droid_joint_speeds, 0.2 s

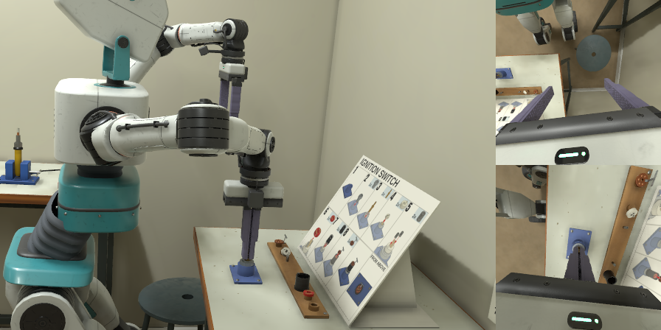R joints 120 61 -123 125 -82 77 -25, 369 -262 58, 0 1 -100, 99 -10 0, 3. L joints 141 37 -112 97 -50 97 -125, 402 180 297, 0 0 -100, 0 100 0, 128. Torso joints 284. Base. Camera 14 -1449 540, 27 94 -22, 96 -25 8

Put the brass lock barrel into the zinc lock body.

[-0.01, -0.01, 0.00, 0.01, 0.00, -0.01, 0.02, 0.89, 0.00, 0.00, 0.00, 0.00, 0.00, 0.00, 0.00, 0.00, 0.000, 0.000, 0.000, 0.00]
